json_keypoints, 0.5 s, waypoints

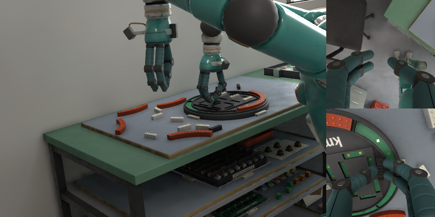R 457 -110 78, 4 6 -100, 60 79 7, 6, tips 0 -12 145, 12 11 146, -12 11 147. L 450 345 239, 1 5 -100, 0 -100 -5, 24, tips 0 21 145, 12 -20 146, -12 -20 146. Base. Camera 85 1278 463, 35 -89 -27, -93 -34 -9
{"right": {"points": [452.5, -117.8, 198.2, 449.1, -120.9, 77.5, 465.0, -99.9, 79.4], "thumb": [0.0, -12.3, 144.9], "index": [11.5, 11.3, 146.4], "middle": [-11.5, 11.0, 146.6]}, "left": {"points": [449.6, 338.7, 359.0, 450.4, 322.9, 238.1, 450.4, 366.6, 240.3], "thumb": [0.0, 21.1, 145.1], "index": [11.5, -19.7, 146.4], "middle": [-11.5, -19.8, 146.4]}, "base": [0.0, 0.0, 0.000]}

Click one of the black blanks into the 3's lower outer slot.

{"right": {"points": [445.1, -134.2, 190.4, 443.5, -135.7, 70.0, 453.7, -118.5, 71.3], "thumb": [0.0, 2.1, 137.6], "index": [11.5, -0.9, 141.4], "middle": [-11.5, -2.2, 140.8]}, "left": {"points": [449.4, 338.6, 359.0, 450.2, 323.1, 238.1, 450.1, 366.4, 240.3], "thumb": [0.0, 21.0, 145.1], "index": [11.5, -19.9, 146.4], "middle": [-11.5, -19.9, 146.4]}, "base": [-0.2, 0.0, 0.000]}
